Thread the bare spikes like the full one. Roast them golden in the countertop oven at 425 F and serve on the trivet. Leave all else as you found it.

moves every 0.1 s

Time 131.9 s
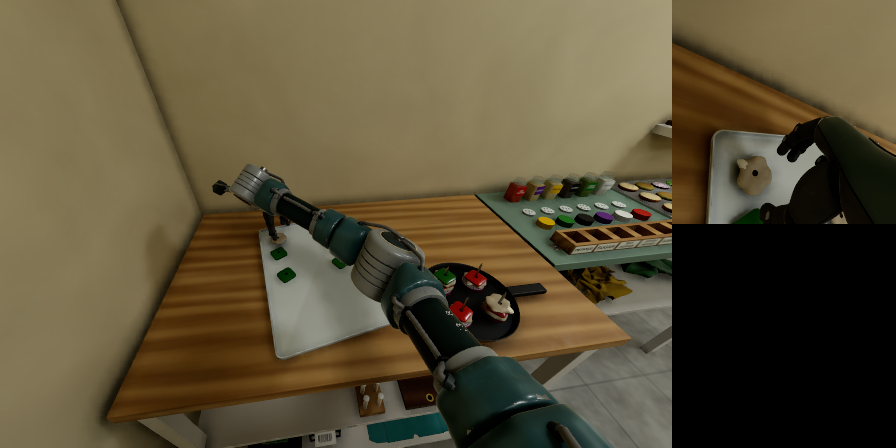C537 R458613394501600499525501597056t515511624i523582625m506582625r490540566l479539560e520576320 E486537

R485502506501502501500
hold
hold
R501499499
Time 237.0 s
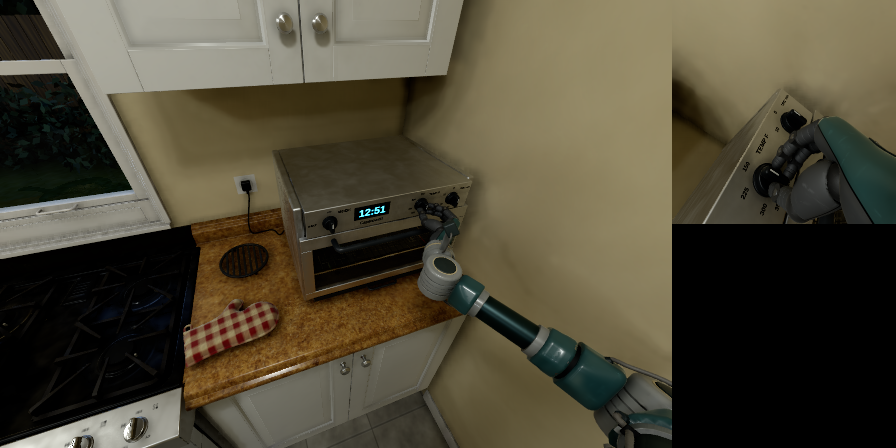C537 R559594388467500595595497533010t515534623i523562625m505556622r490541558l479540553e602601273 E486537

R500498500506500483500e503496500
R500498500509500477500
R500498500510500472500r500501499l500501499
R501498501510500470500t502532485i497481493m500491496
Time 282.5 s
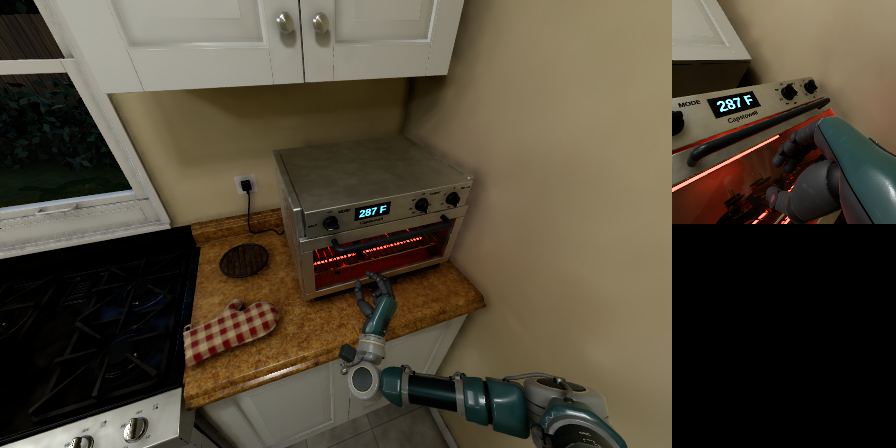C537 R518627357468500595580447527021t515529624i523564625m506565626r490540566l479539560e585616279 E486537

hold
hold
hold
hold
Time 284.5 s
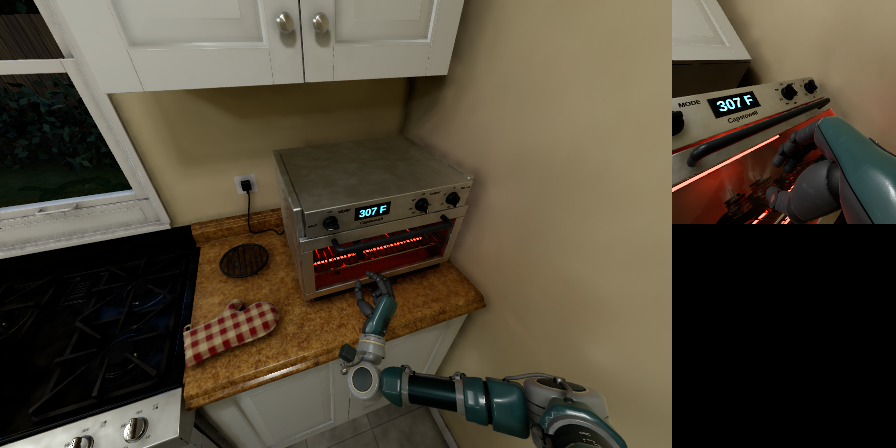C537 R518627357468500595580447527021t515529624i523564625m506565626r490540566l479539560e585616279 E486537

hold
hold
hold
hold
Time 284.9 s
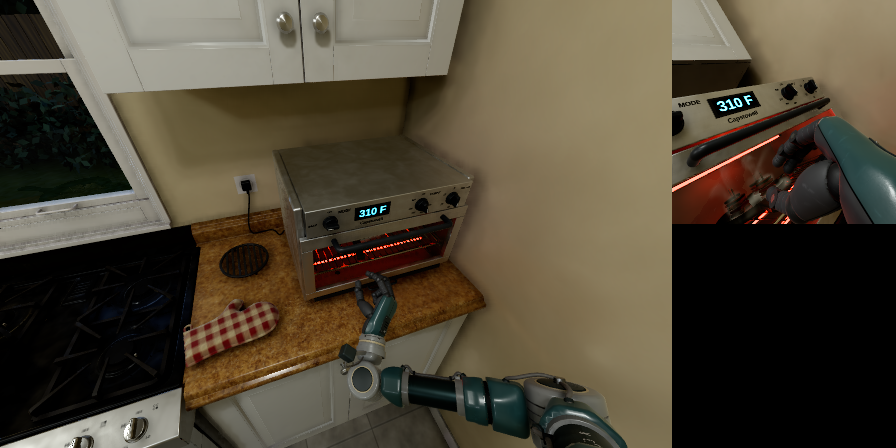C537 R518627357468500595580447527021t515529624i523564625m506565626r490540566l479539560e585616279 E486537

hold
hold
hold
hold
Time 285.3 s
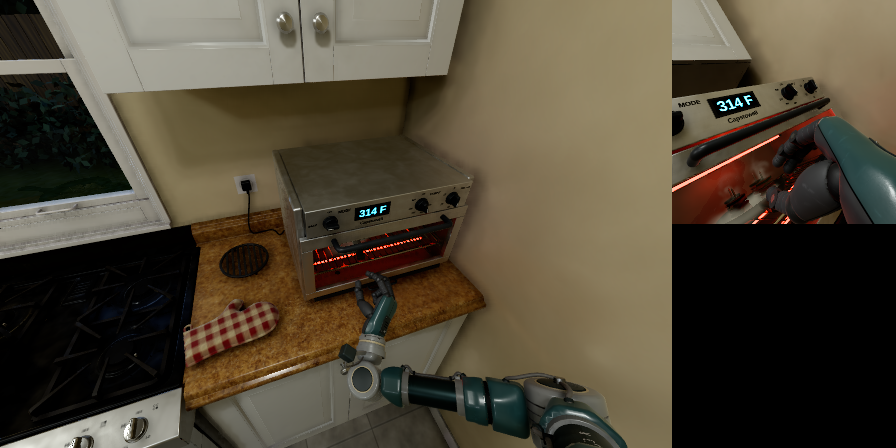C537 R518627357468500595580447527021t515529624i523564625m506565626r490540566l479539560e585616279 E486537

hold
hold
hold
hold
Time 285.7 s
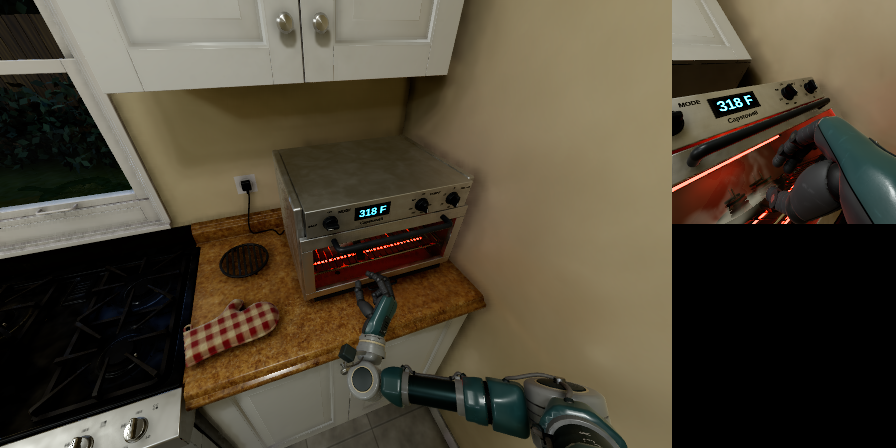C537 R518627357468500595580447527021t515529624i523564625m506565626r490540566l479539560e585616279 E486537

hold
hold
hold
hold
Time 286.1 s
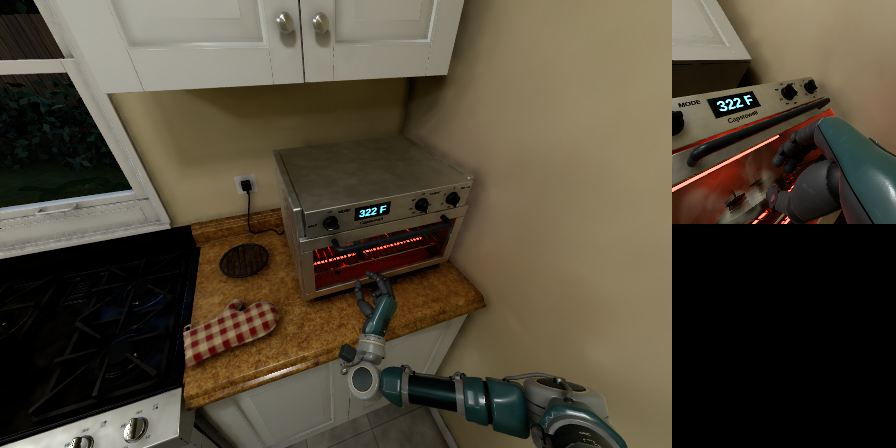C537 R518627357468500595580447527021t515529624i523564625m506565626r490540566l479539560e585616279 E486537

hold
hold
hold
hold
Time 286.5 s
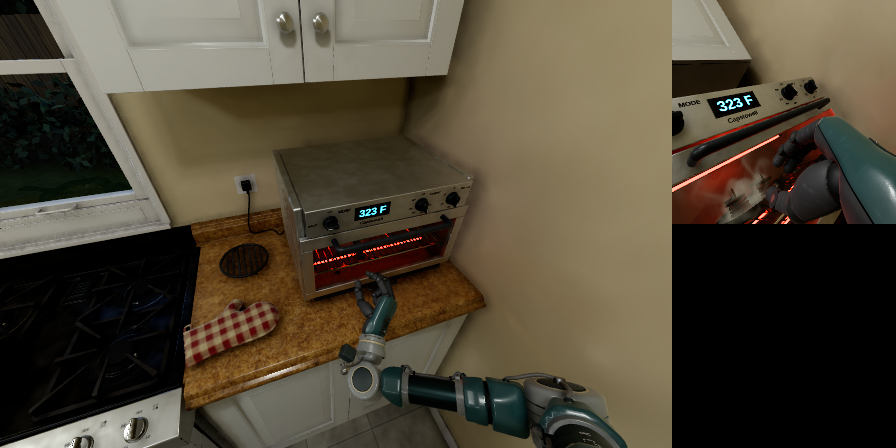C537 R518627357468500595580447527021t515529624i523564625m506565626r490540566l479539560e585616279 E486537

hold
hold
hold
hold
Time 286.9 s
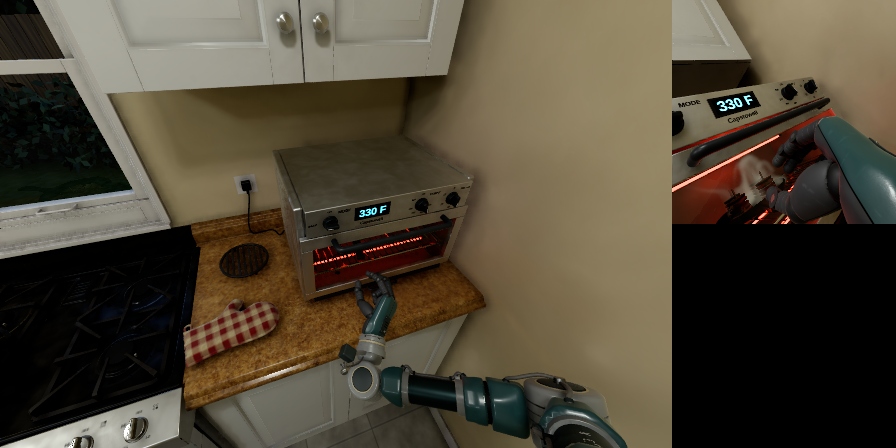C537 R518627357468500595580447527021t515529624i523564625m506565626r490540566l479539560e585616279 E486537

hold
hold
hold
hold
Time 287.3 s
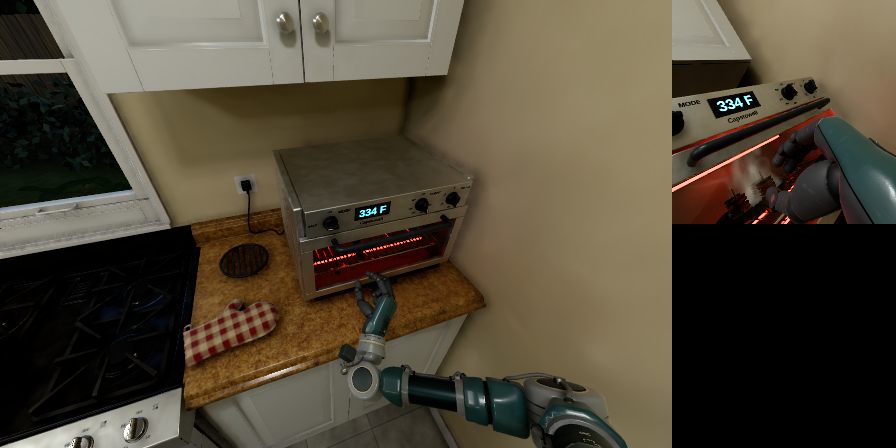C537 R518627357468500595580447527021t515529624i523564625m506565626r490540566l479539560e585616279 E486537

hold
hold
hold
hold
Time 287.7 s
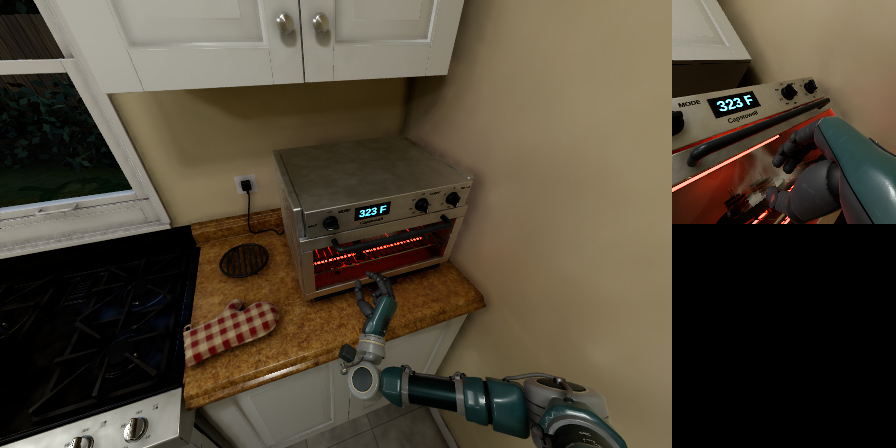C537 R518627357468500595580447527021t515529624i523564625m506565626r490540566l479539560e585616279 E486537

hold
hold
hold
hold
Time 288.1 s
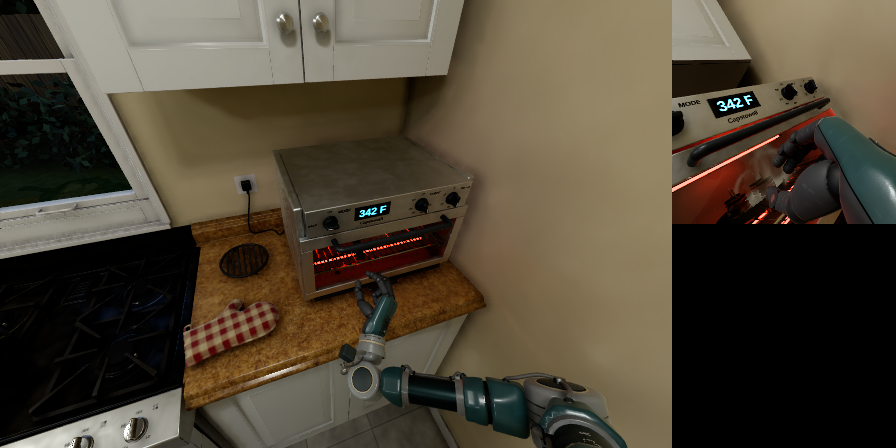C537 R518627357468500595580447527021t515529624i523564625m506565626r490540566l479539560e585616279 E486537

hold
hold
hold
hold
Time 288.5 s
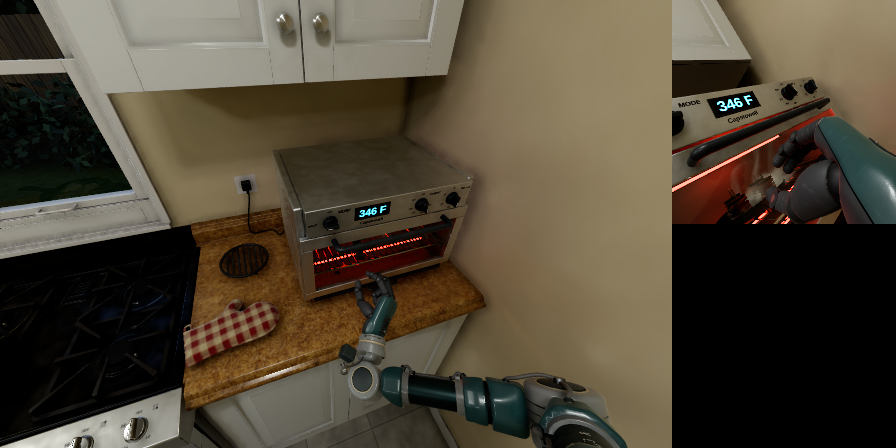C537 R518627357468500595580447527021t515529624i523564625m506565626r490540566l479539560e585616279 E486537

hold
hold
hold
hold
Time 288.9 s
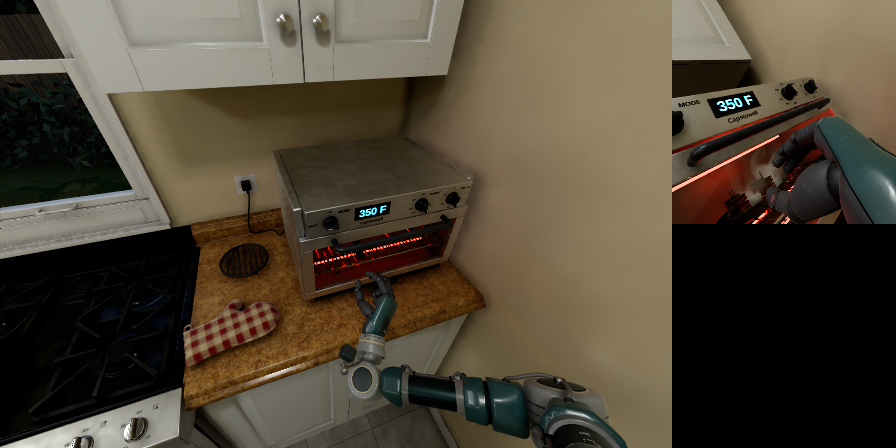C537 R518627357468500595580447527021t515529624i523564625m506565626r490540566l479539560e585616279 E486537

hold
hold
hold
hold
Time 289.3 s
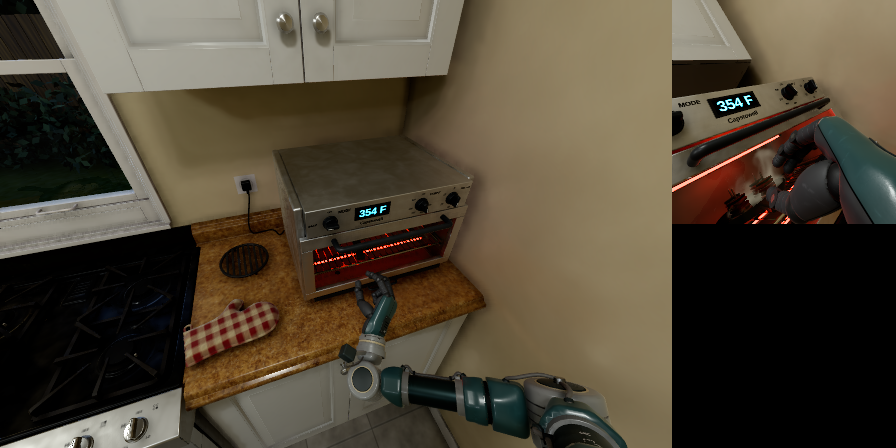C537 R518627357468500595580447527021t515529624i523564625m506565626r490540566l479539560e585616279 E486537

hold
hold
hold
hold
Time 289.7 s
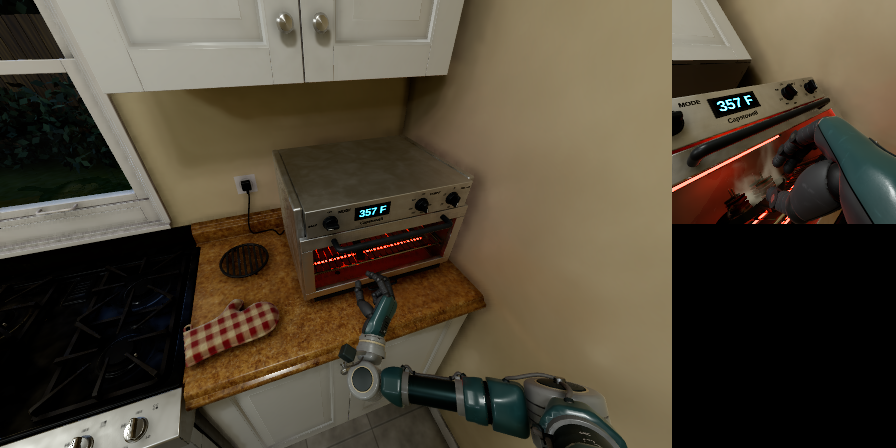C537 R518627357468500595580447527021t515529624i523564625m506565626r490540566l479539560e585616279 E486537

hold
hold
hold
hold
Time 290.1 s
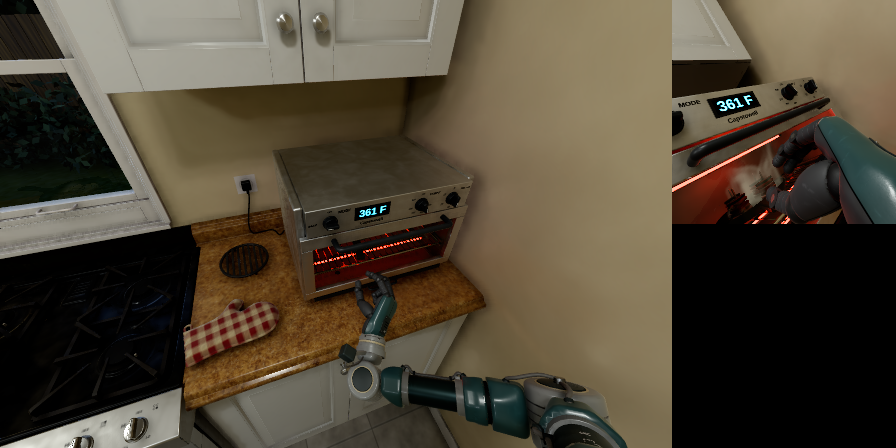C537 R518627357468500595580447527021t515529624i523564625m506565626r490540566l479539560e585616279 E486537

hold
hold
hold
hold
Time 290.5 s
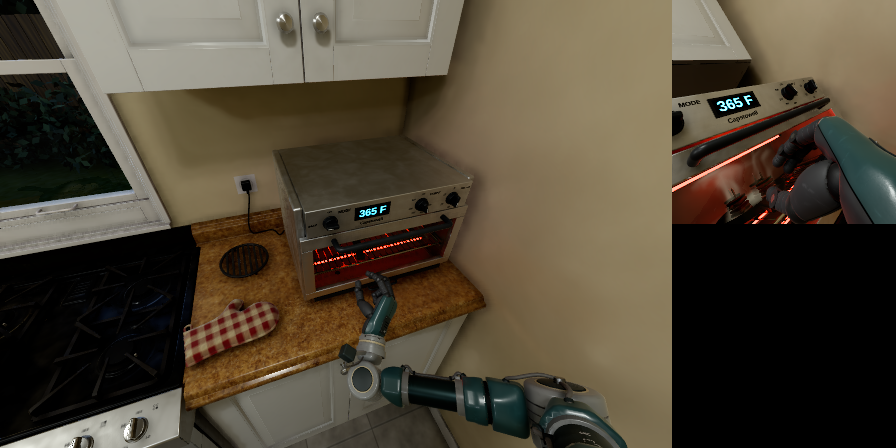C537 R518627357468500595580447527021t515529624i523564625m506565626r490540566l479539560e585616279 E486537

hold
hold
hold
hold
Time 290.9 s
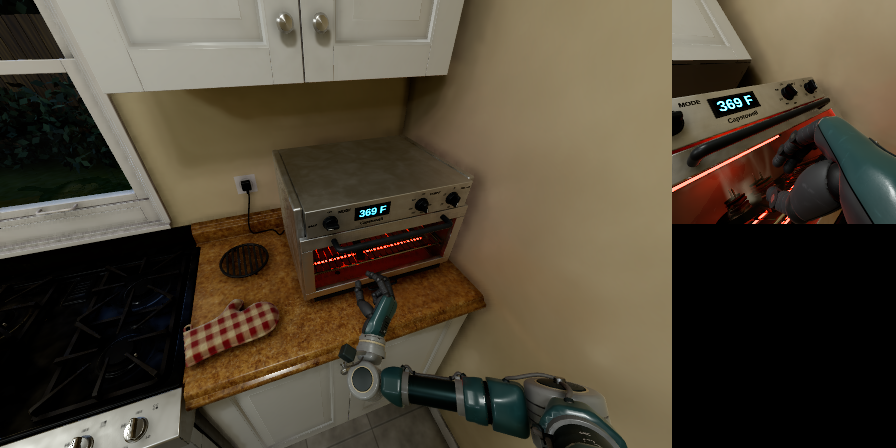C537 R518627357468500595580447527021t515529624i523564625m506565626r490540566l479539560e585616279 E486537

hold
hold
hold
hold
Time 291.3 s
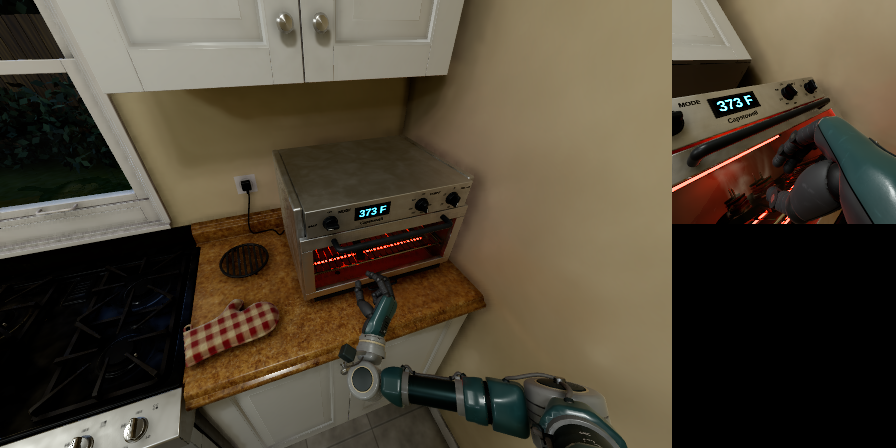C537 R518627357468500595580447527021t515529624i523564625m506565626r490540566l479539560e585616279 E486537

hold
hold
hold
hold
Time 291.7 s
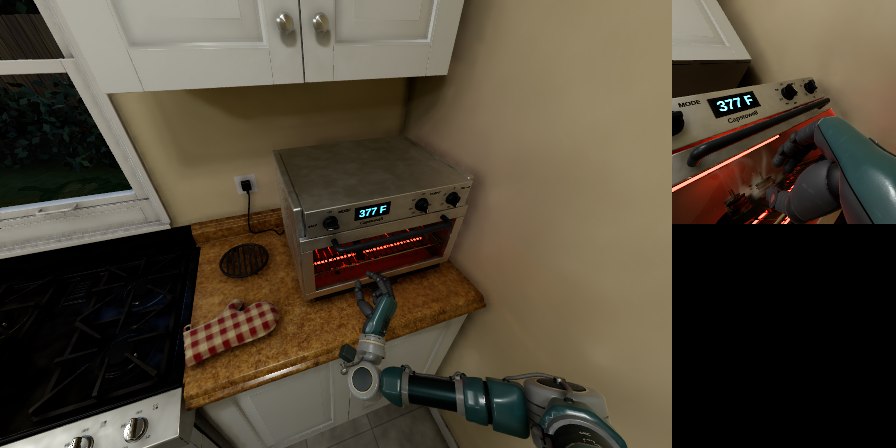C537 R518627357468500595580447527021t515529624i523564625m506565626r490540566l479539560e585616279 E486537

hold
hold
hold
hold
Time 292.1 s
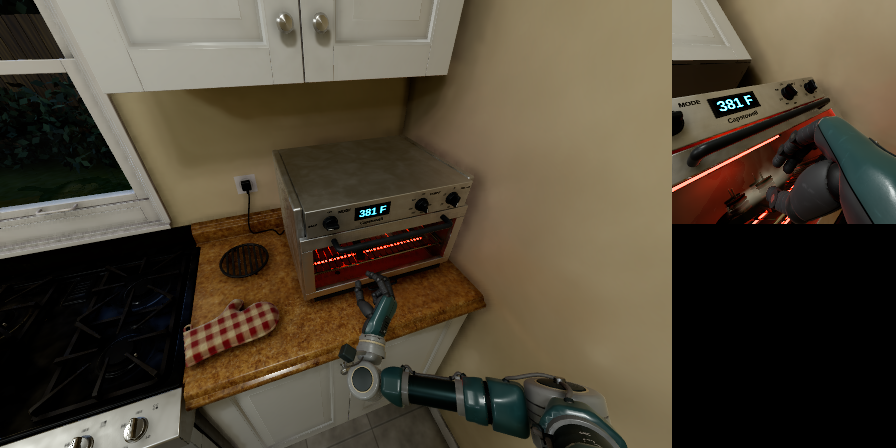C537 R518627357468500595580447527021t515529624i523564625m506565626r490540566l479539560e585616279 E486537

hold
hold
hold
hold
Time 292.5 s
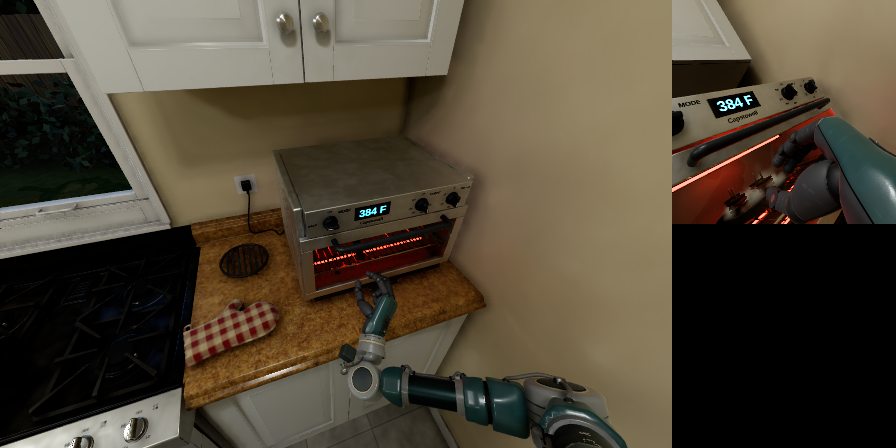C537 R518627357468500595580447527021t515529624i523564625m506565626r490540566l479539560e585616279 E486537

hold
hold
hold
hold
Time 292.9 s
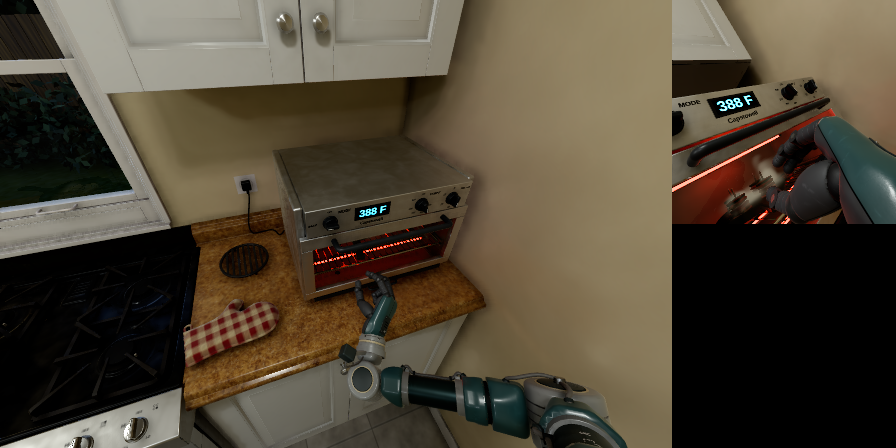C537 R518627357468500595580447527021t515529624i523564625m506565626r490540566l479539560e585616279 E486537

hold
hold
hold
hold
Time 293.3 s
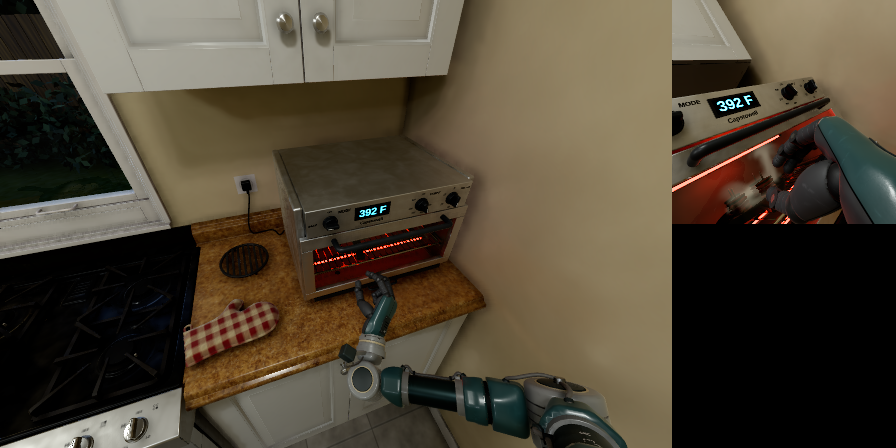C537 R518627357468500595580447527021t515529624i523564625m506565626r490540566l479539560e585616279 E486537

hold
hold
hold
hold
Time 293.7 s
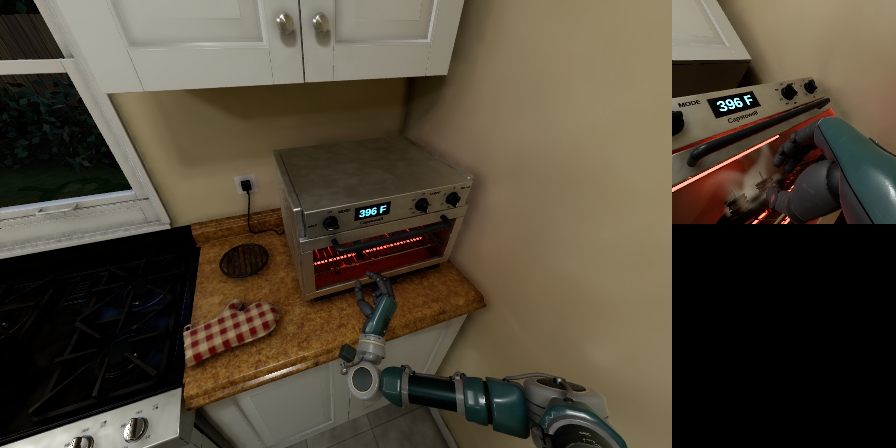C537 R518627357468500595580447527021t515529624i523564625m506565626r490540566l479539560e585616279 E486537

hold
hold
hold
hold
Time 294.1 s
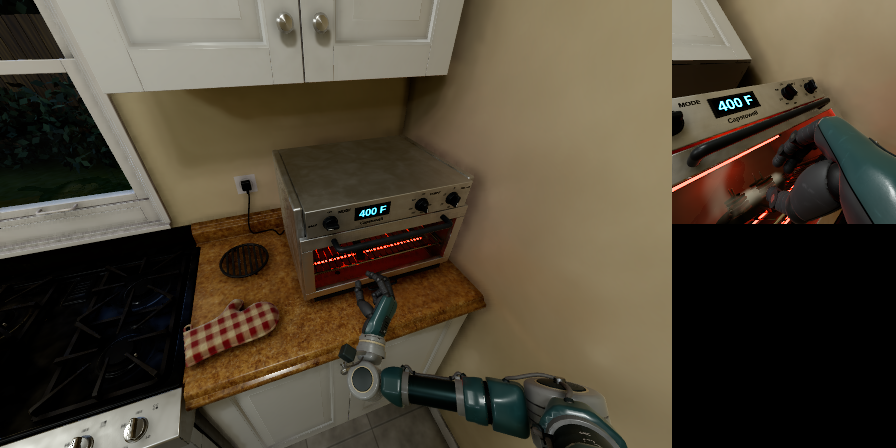C537 R518627357468500595580447527021t515529624i523564625m506565626r490540566l479539560e585616279 E486537

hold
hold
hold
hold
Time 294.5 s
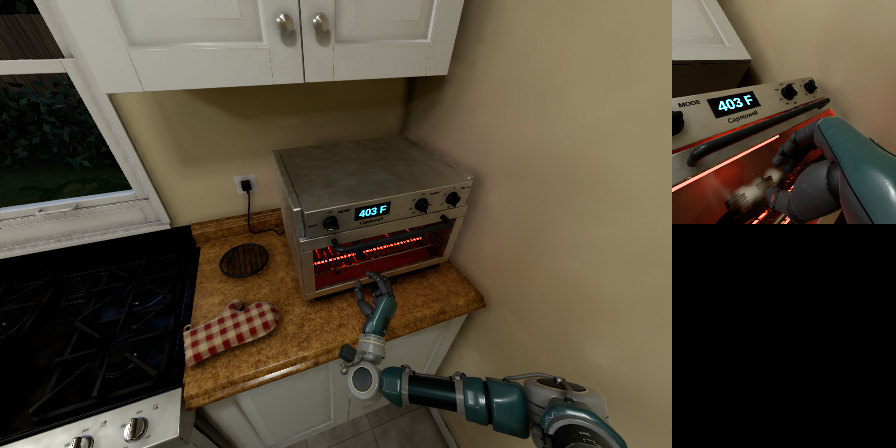C537 R518627357468500595580447527021t515529624i523564625m506565626r490540566l479539560e585616279 E486537

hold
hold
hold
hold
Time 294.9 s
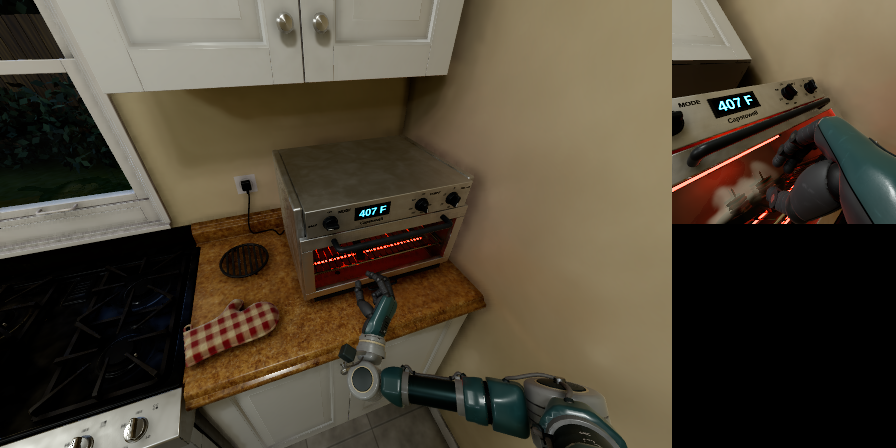C537 R518627357468500595580447527021t515529624i523564625m506565626r490540566l479539560e585616279 E486537

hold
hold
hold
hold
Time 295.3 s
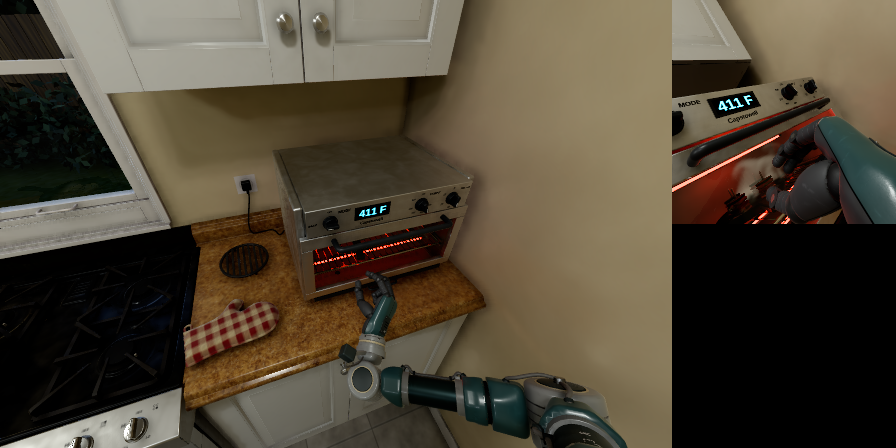C537 R518627357468500595580447527021t515529624i523564625m506565626r490540566l479539560e585616279 E486537

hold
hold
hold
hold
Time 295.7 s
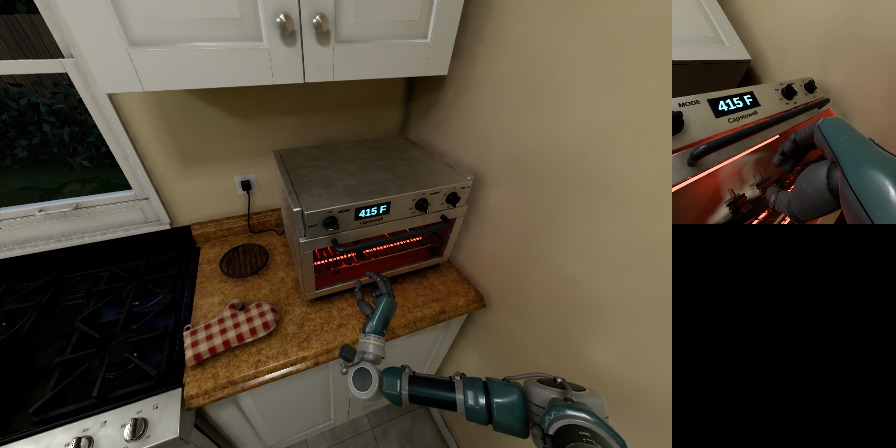C537 R518627357468500595580447527021t515529624i523564625m506565626r490540566l479539560e585616279 E486537

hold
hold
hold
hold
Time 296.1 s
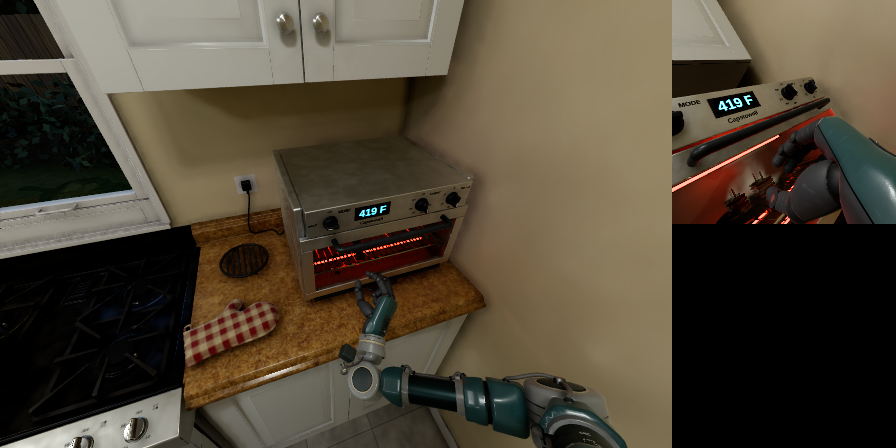C537 R518627357468500595580447527021t515529624i523564625m506565626r490540566l479539560e585616279 E486537

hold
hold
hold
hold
